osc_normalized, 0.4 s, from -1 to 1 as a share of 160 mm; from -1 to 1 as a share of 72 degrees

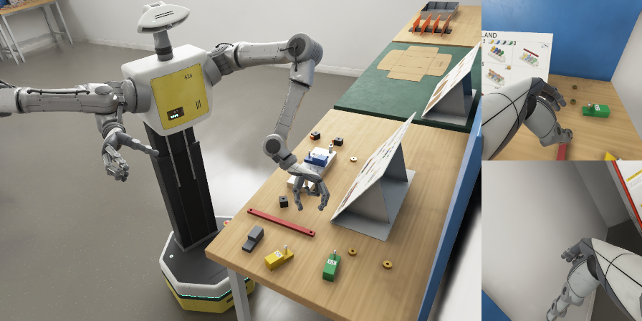R 529 -325 434, 85 42 -31, 48 -86 17, 104, tips 9 -10 133, 25 112 135, 7 113 135, -11 113 131. L 720 106 126, 44 -37 -82, -65 -76 0, 47, tips 13 -19 134, 26 -83 136, 7 -82 136, -11 -43 71. Base. Camera 1334 -508 935, -70 43 -57, 58 81 -11

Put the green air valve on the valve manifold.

[0.000, -0.002, -0.001, 0.000, 0.000, 0.000, -1.00, 0.000, 0.000, 0.000, 0.000, 0.000, 0.000, 0.000, 0.000, 0.000, 0.000, 0.000, 0.000, 0.436, -0.141, -0.046, -0.040, -0.028, -0.129, 0.08, 0.000, 0.000, 0.000, 0.000, 0.000, 0.000, 0.000, 0.000, 0.000, 0.000, 0.000, 0.000, 0.000, 0.000, 0.000]
